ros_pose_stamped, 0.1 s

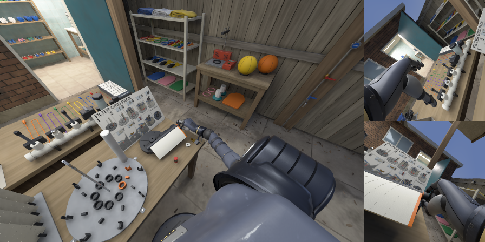R 568 -411 802, 72 28 -63, 63 11 77, 0, tips 15 45 119, 14 77 124, 7 44 64, -10 41 57, -22 41 52. L 749 290 1155, 50 -4 -87, -75 49 -45, 96, tips 15 12 123, 21 -106 124, 4 -106 125, -13 -107 122, -28 -104 102. Base. Head -40 46. Camera 112 -52 1463, 53 -45 -72, -64 -77 0
right_pose: {position: {x: 0.5684, y: -0.4110, z: 0.8024}, orientation: {x: 0.556, y: 0.712, z: 0.366, w: 0.221}}
right_gripper: {position: 0.0001}
right_thumb: {thumb_x: 0.0151, thumb_y: 0.0453, thumb_z: 0.1192}
right_index: {index_x: 0.0140, index_y: 0.0770, index_z: 0.1238}
right_middle: {middle_x: 0.0065, middle_y: 0.0439, middle_z: 0.0642}
right_ring: {ring_x: -0.0102, ring_y: 0.0413, ring_z: 0.0570}
right_little: {little_x: -0.0216, little_y: 0.0409, little_z: 0.0520}
left_pose: {position: {x: 0.7494, y: 0.2896, z: 1.1546}, orientation: {x: -0.483, y: 0.836, z: -0.148, w: 0.212}}
left_gripper: {position: 0.0960}
left_thumb: {thumb_x: 0.0150, thumb_y: 0.0120, thumb_z: 0.1231}
left_index: {index_x: 0.0211, index_y: -0.1057, index_z: 0.1242}
left_middle: {middle_x: 0.0040, middle_y: -0.1062, middle_z: 0.1253}
left_ring: {ring_x: -0.0126, ring_y: -0.1069, ring_z: 0.1215}
left_little: {little_x: -0.0281, little_y: -0.1044, little_z: 0.1022}
base: {forward: 0.0000, left: 0.0000, turn_left: 0.000}
head: {pan: -0.699, tilt: 0.803}

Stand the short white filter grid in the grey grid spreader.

right_pose: {position: {x: 0.5684, y: -0.4089, z: 0.8221}, orientation: {x: 0.546, y: 0.723, z: 0.346, w: 0.244}}
right_gripper: {position: 0.0000}
right_thumb: {thumb_x: 0.0223, thumb_y: 0.0799, thumb_z: 0.0942}
right_index: {index_x: 0.0287, index_y: 0.0117, index_z: 0.0826}
right_middle: {middle_x: 0.0065, middle_y: 0.0447, middle_z: 0.0630}
right_ring: {ring_x: -0.0105, ring_y: 0.0414, ring_z: 0.0567}
right_little: {little_x: -0.0215, little_y: 0.0416, little_z: 0.0514}
left_pose: {position: {x: 0.7496, y: 0.2898, z: 1.1543}, orientation: {x: -0.483, y: 0.836, z: -0.148, w: 0.212}}
